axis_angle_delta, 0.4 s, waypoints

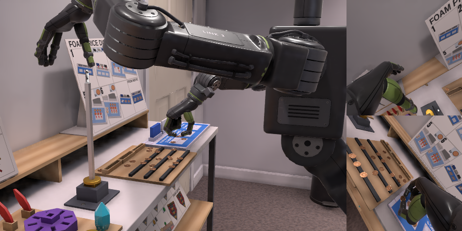R 401 -187 43, 0 0 -100, 91 40 0, 5, tips 18 32 107, 18 60 108, 7 44 65, -10 41 58, -21 40 53. L 563 190 324, 0 0 -100, -100 0 0, 96, tips 15 12 123, 21 -106 124, 4 -106 125, -13 -107 122, -28 -104 102. Base. Camera 45 958 395, 30 -93 -22, -95 -31 1

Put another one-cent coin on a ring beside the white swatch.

right position: 2.6 -14.4 -0.3; rotation: 0.00 0.04 1.00 14.0; gripper: 0.0; thumb: 0.0 0.2 -0.2; index: 0.1 -0.5 -0.2; middle: 0.0 0.0 0.0; ring: 0.0 0.0 0.0; little: 0.0 -0.1 0.1
left position: 0.0 0.0 0.0; rotation: 0.54 0.83 0.13 0.1
base: 0.0 0.0 0.0
